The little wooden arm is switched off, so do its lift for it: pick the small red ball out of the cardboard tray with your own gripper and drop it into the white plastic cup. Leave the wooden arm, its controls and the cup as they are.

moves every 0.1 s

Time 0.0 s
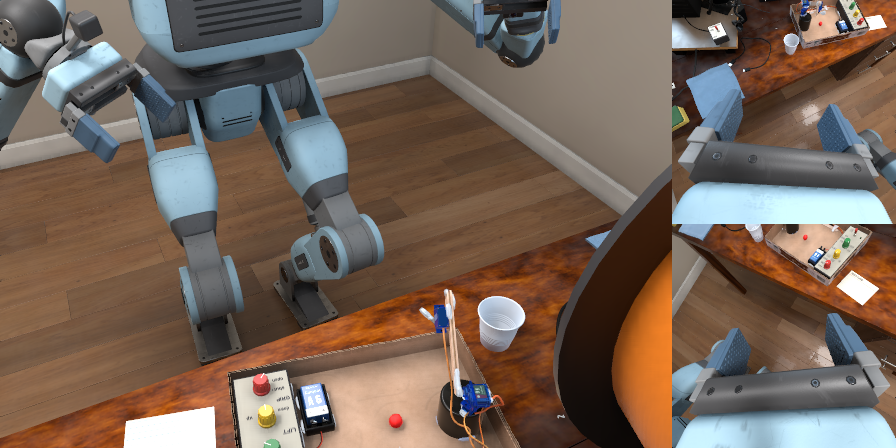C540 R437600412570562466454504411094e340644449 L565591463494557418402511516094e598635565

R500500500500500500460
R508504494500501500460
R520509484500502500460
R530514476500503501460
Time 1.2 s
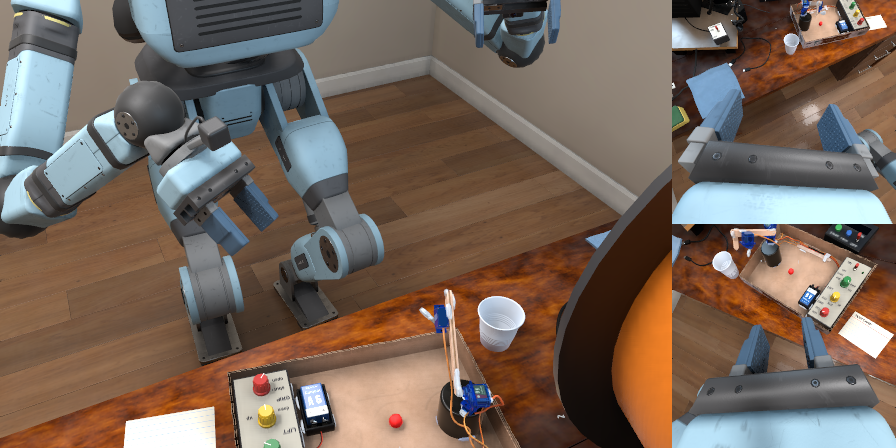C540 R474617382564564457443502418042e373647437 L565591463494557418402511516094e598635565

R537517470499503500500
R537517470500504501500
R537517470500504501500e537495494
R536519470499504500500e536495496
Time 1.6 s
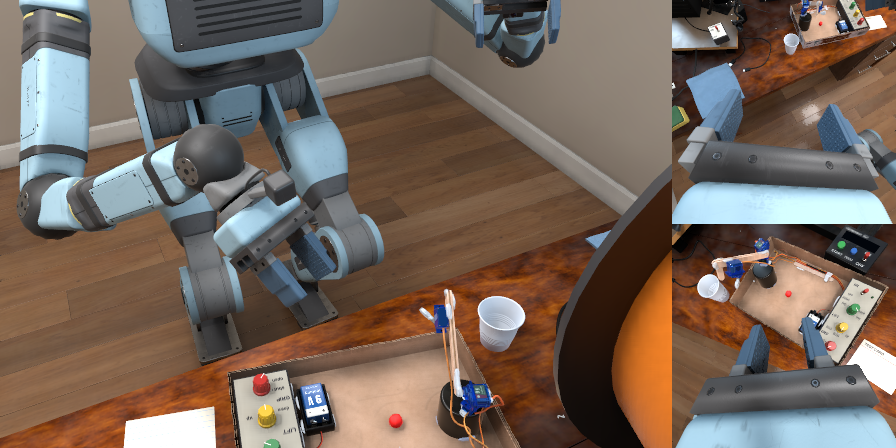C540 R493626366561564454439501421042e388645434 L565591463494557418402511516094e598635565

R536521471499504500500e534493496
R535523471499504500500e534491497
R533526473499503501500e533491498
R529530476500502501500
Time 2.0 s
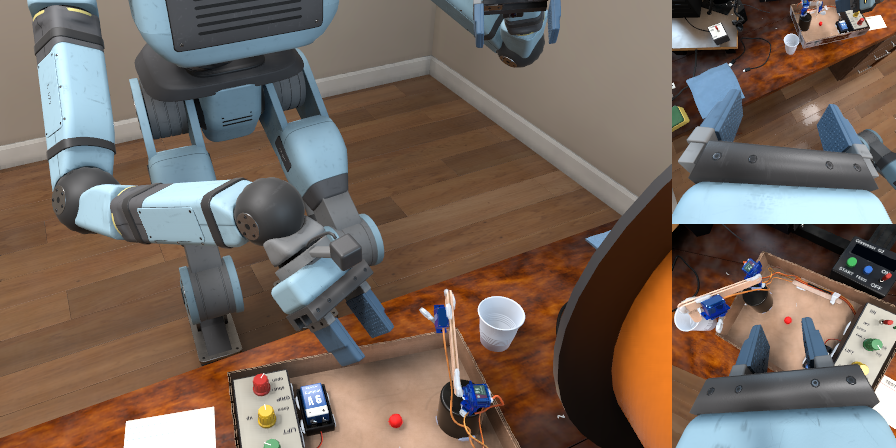C540 R507635355558565451435500424042e403641432 L565591463494557418402511516094e598635565

R525533479500502500500
R519532485
R511527491
R505518496
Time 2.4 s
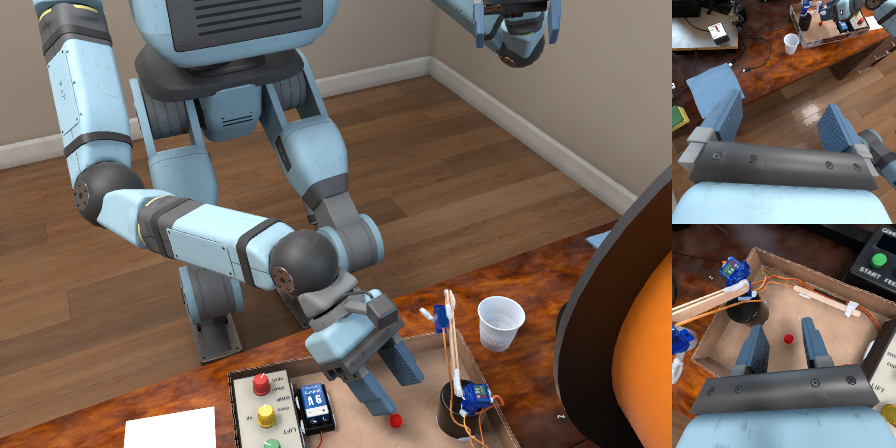C540 R515650348557565450434500425042e412638433 L565591463494557418402511516094e598635565

R501508498
hold
R500500500
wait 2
R502509498
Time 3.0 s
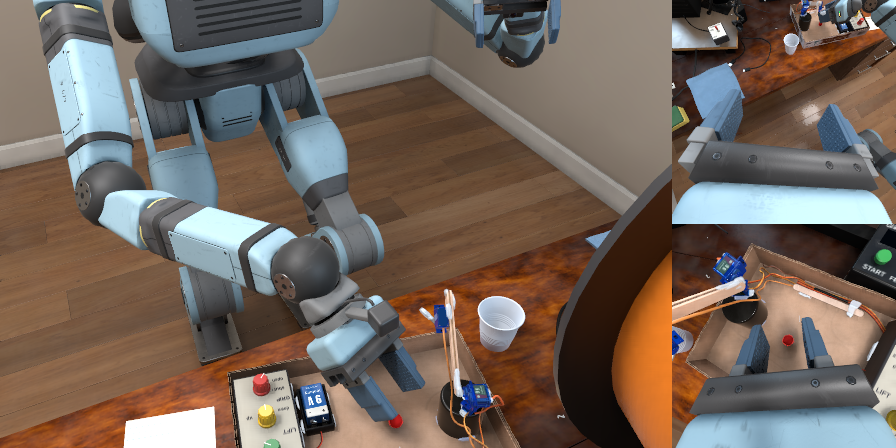C540 R516651348557565450434500425042e412639433 L565591463494557418402511516094e598635565

R504517497
R504518497501499501500
R503514498
R501508499
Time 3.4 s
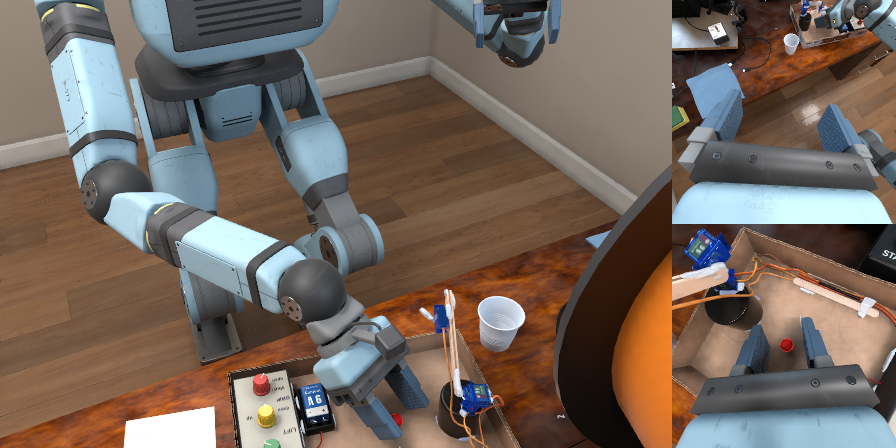C540 R517658347557565451435500424042e414638433 L565591463494557418402511516094e598635565

R500503500
R500501500
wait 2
R500500500500500500460
R500500500500500500460
R500500500500500500460
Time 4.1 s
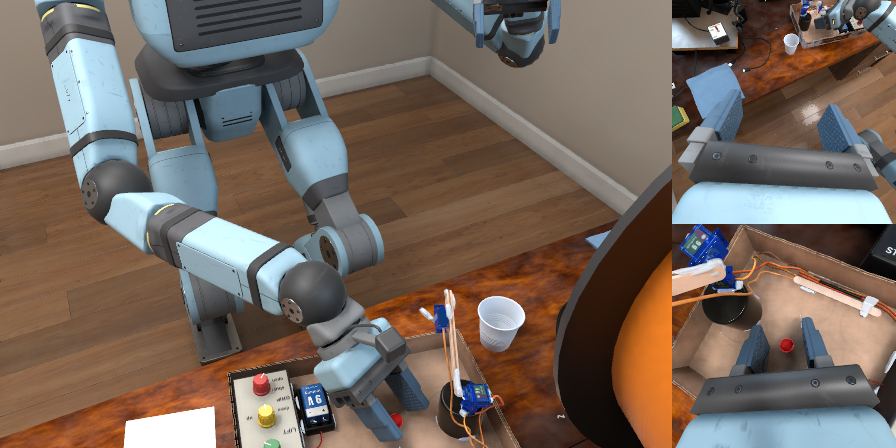C540 R517659347557565451435500424042e414638433 L565591463493557418402511516094e598635565

hold
R500500500500500500479
hold
R499498501
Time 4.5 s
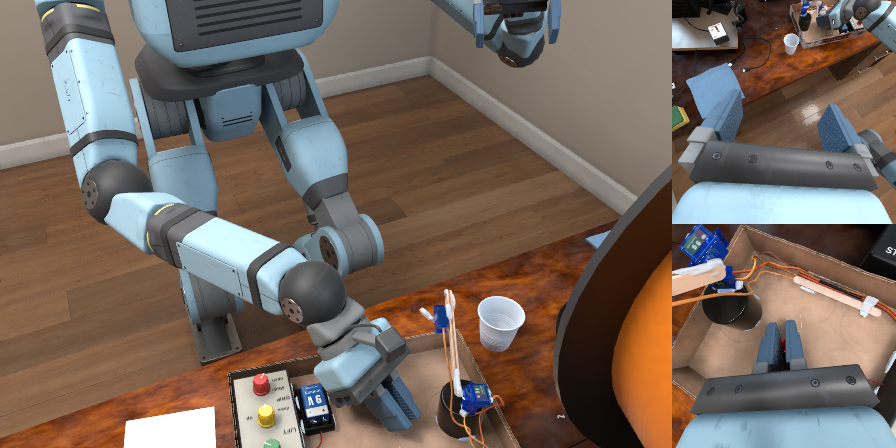C540 R517659347557565451435500424007e414638433 L565591463493557418402511516094e598635565

R497485508e488499495
R494473518e480501494
R493471532e479509502
R493477542
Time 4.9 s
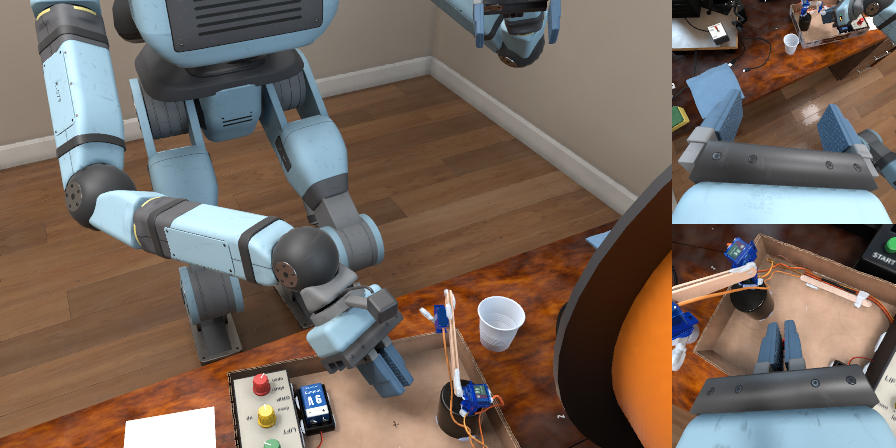C540 R515649355557565451435500424006e407640433 L565591463493557418402511516094e598635565

R494483541
R496489535
R498494520
R500498506
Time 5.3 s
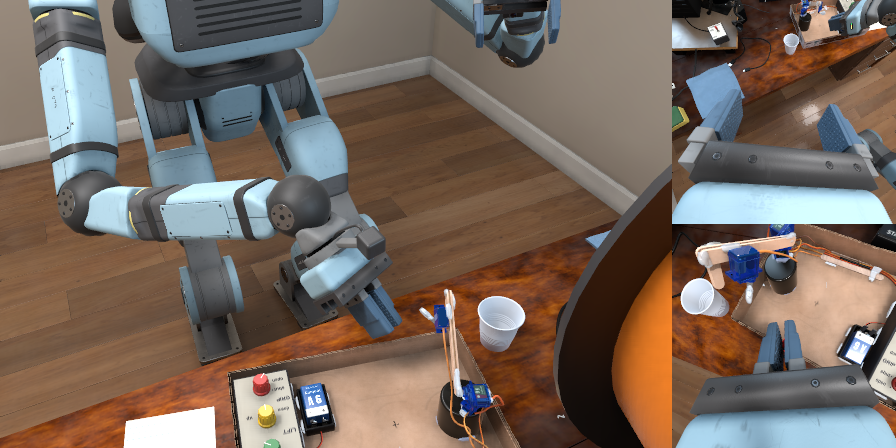C540 R513644369557565450435500424006e402645436 L565591463493557418402511516094e598635565

hold
hold
R508492514499503499500e504501502
R518485527499505498500e508497498
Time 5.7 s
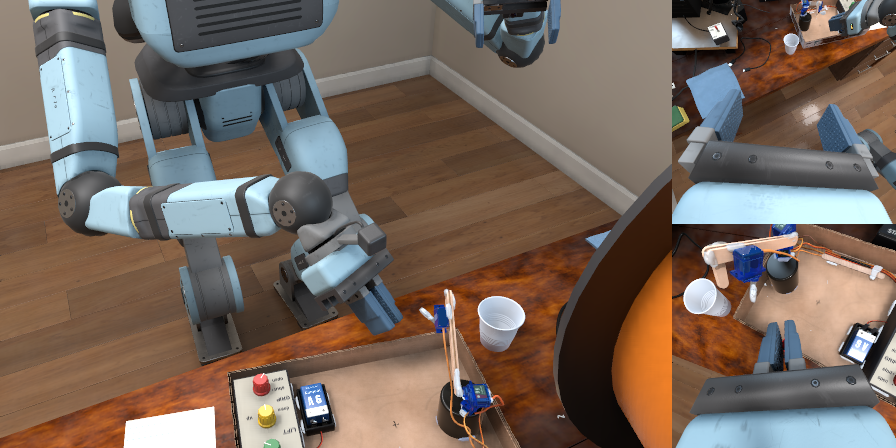C540 R515643372557565449433500425006e403645437 L565591463494557418402511516094e598635565

R530483531498506498500e507477479
R539486527498506499500e510456463
R545492514498507499500e523448465
R549499501499507498500e536450476
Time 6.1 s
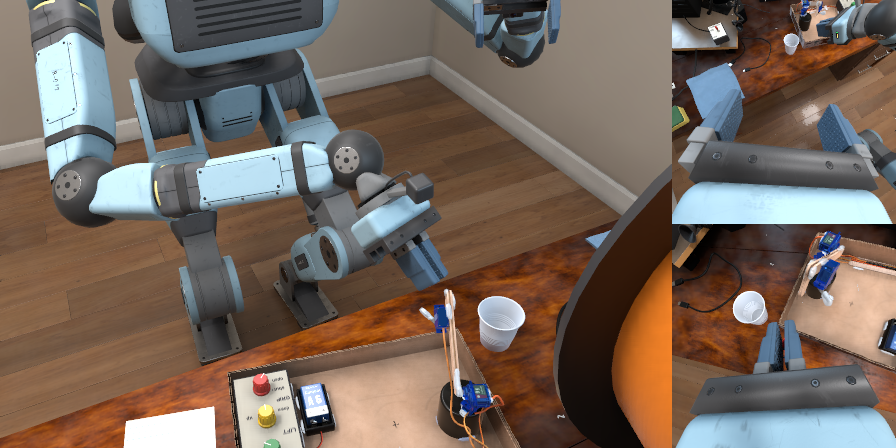C540 R531637382553561441426499433006e410630425 L565591463494557418402512516094e598635565

R548506494499506498500e542456487
R544512492498506498500e543465497
R533515493e534479504
R522515496500501499500e523490506
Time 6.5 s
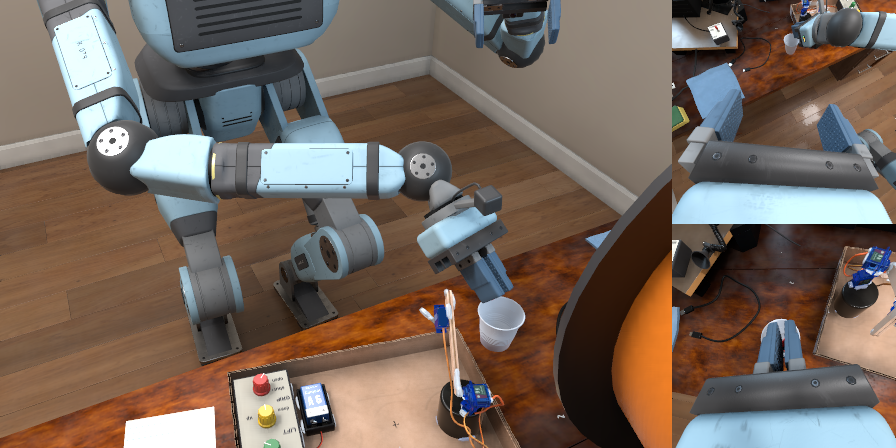C540 R550641379549559436421500439006e427615423 L565591463494557418402511516094e598635565

R511511498e512493503
R503505499500500500500e504494499
Re501496498
R500500500
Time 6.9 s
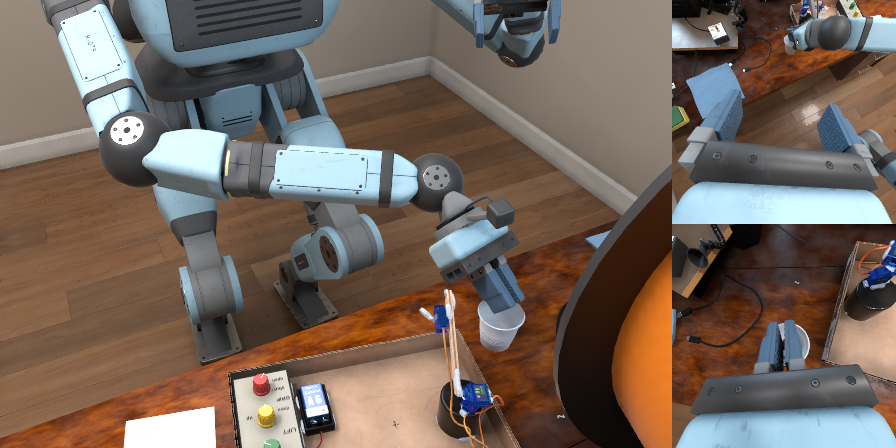C540 R552644379549559436421500439006e431612423 L565591463494557418402511516094e598635565

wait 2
R500500500500500500540
R500500500500500500540
R500500500500500500540
R500500500500500500540
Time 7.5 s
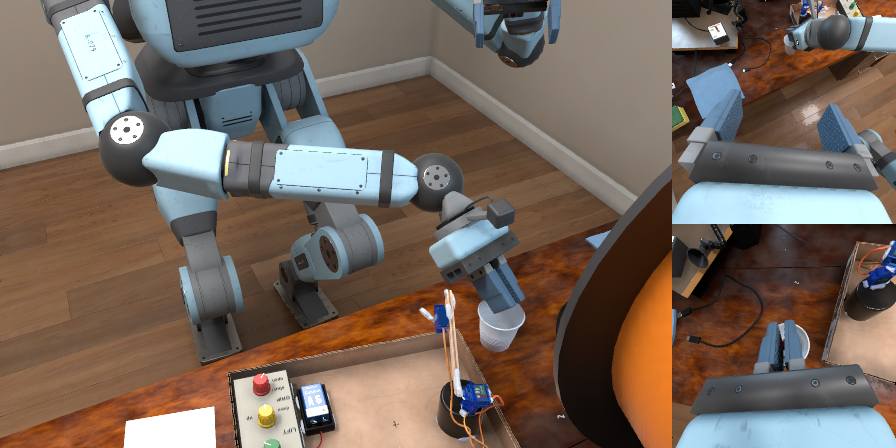C540 R552644379549559436421500439006e431612423 L565591463493557418402511516094e598635565

R500500500500500500540
R500500500500500500540
R500500500500500500540
R500500500500500500527
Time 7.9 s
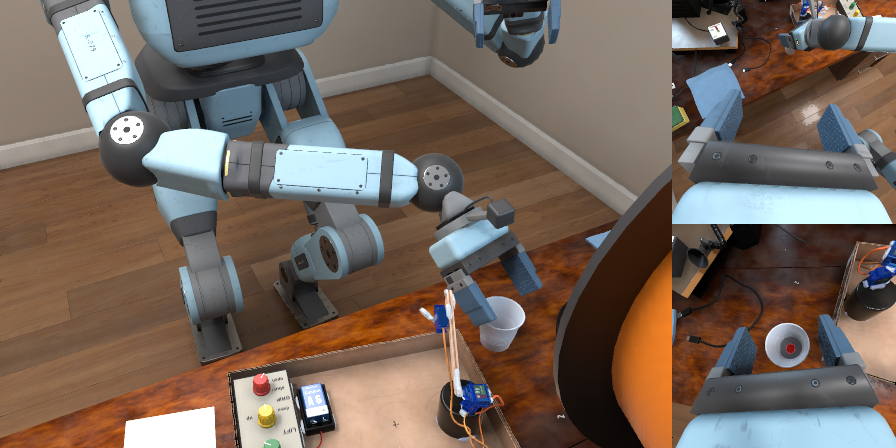C540 R552644379549559436421500439086e431612423 L565591463493557418402511516094e598635565

hold
hold
R500497501
R496485507e494486490
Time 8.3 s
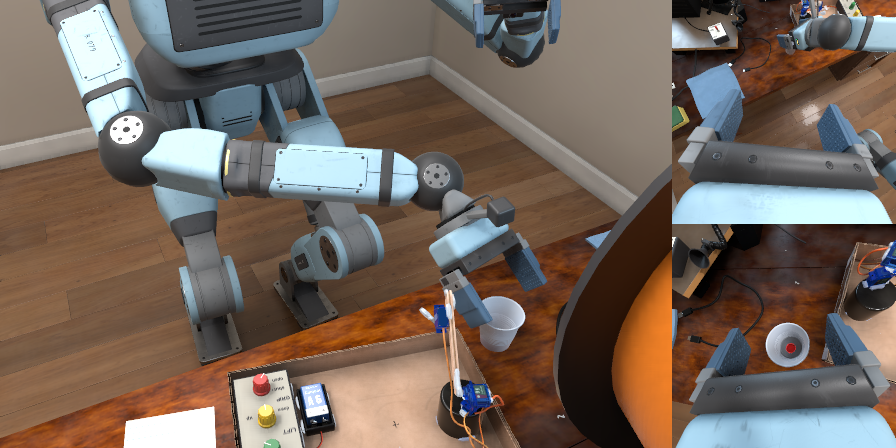C540 R552643380549559436421500439094e431612423 L565591463493557418402511516094e598635565

R490472513e487471481
R484467519e482468479
R481469523
R483475521
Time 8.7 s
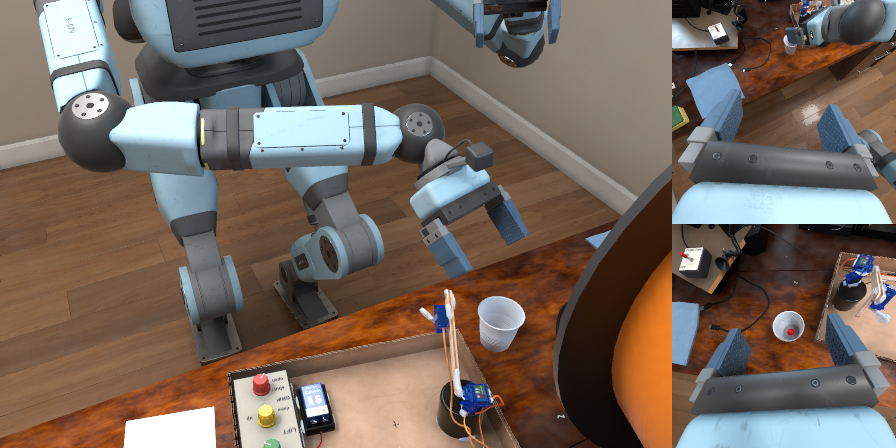C540 R545629388549558436421500439094e423601415 L565591463493557418402511516094e598635565

R487482517
R493490509
R498497503
hold
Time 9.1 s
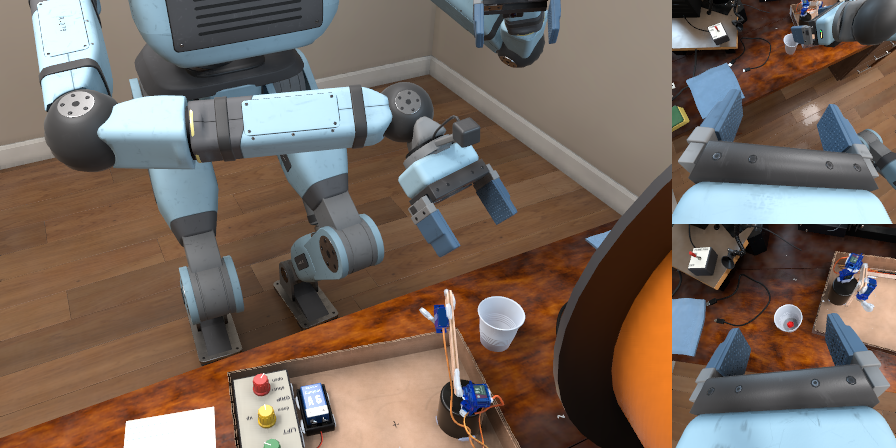C540 R543626392549559436421500439094e420600413 L565591463493557418402511516094e598635565

R500500500
hold
hold
hold
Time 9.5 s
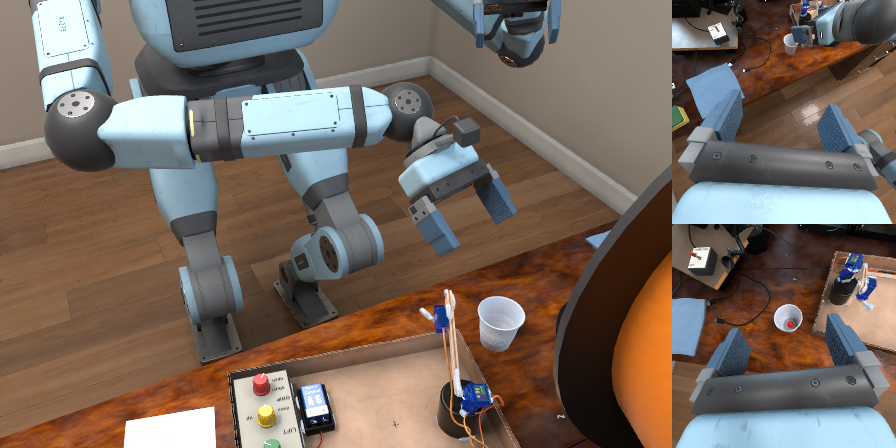C540 R543626392549559436421500439094e420600413 L565591463493557418402511516094e598635565

hold
hold
hold
hold
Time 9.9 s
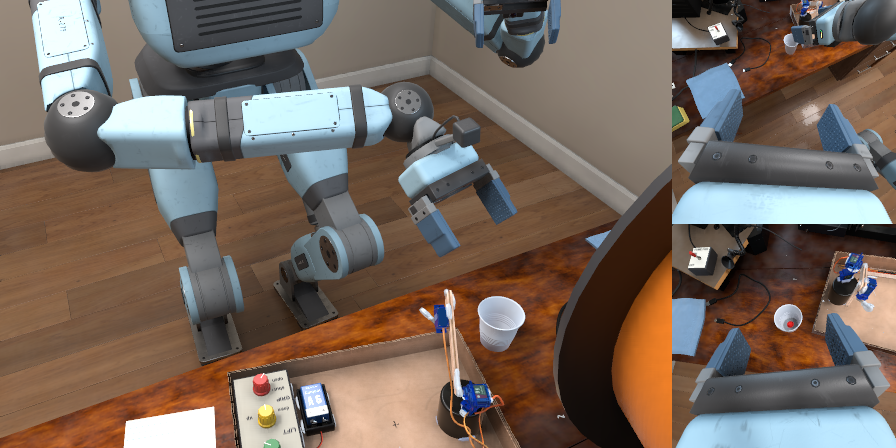C540 R543626392549559436421500439094e420600413 L565591463493557418402511516094e598635565

done
